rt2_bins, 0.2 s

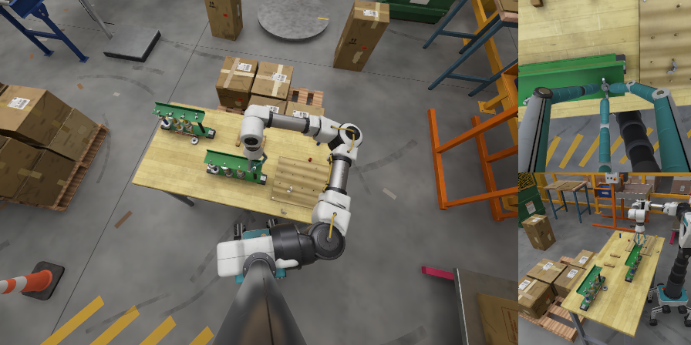R 403 -34 208, 0 0 -100, -84 -54 0, 18, tips 0 -16 199, 13 8 199, -13 8 199. Base. Camera 44 -13 1048, 36 -4 -93, -13 -99 0

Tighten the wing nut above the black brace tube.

0 129 128 128 128 126 197 223 128 128 128 128 128 128 128 128 128 128 128 128
